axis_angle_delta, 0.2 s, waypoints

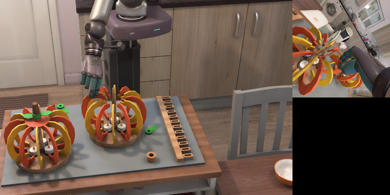R 506 -313 191, 11 -27 -96, 97 -16 15, 1, tips 15 42 123, 20 59 125, 5 56 126, -10 40 66, -21 39 59. Base. Camera 1829 -633 1076, -77 31 -56, 37 93 1

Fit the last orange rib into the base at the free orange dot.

position: 0.0 0.0 -0.7; rotation: 0.94 0.18 0.30 0.5; gripper: 0.0; thumb: -0.1 1.1 -0.4; index: 0.0 -0.4 -0.2; middle: 0.0 -0.4 -0.1; ring: 0.0 0.0 0.0; little: 0.0 0.0 0.0
base: 0.0 0.0 0.0
